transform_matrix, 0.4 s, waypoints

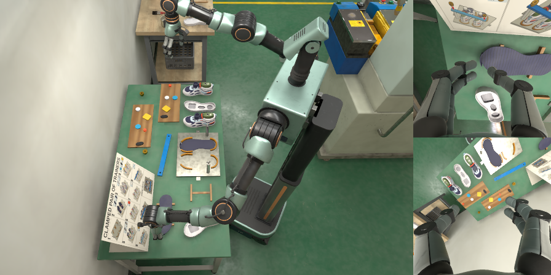R 628 -17 1466, -1 0 -100, 5 100 0, 83, tips 0 -51 145, 12 49 147, -12 49 147. L 360 639 954, 0 0 -100, 50 -87 0, 19, tips 0 18 145, 12 -17 146, -12 -17 146. Base. Camera 19 848 2323, 24 -49 -84, -88 -47 2
right matrix: -0.999 0.053 -0.008 0.628 0.053 0.999 -0.003 -0.017 0.008 -0.003 -1.000 1.466; gripper: 0.083; thumb: 0.000 -0.051 0.145; index: 0.012 0.049 0.147; middle: -0.012 0.049 0.147
left matrix: 0.867 0.498 0.001 0.360 0.498 -0.867 0.003 0.639 0.003 -0.002 -1.000 0.954; gripper: 0.019; thumb: 0.000 0.018 0.145; index: 0.012 -0.017 0.146; middle: -0.012 -0.017 0.146
base: 0.000 0.000 0.000

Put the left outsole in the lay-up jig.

right matrix: -0.999 0.052 -0.004 0.625 0.052 0.999 -0.003 -0.014 0.004 -0.003 -1.000 1.468; thumb: 0.000 -0.051 0.146; index: 0.012 0.050 0.147; middle: -0.012 0.050 0.147
left matrix: 0.867 0.498 0.002 0.360 0.498 -0.867 0.003 0.642 0.003 -0.002 -1.000 0.898; middle: -0.012 -0.016 0.146
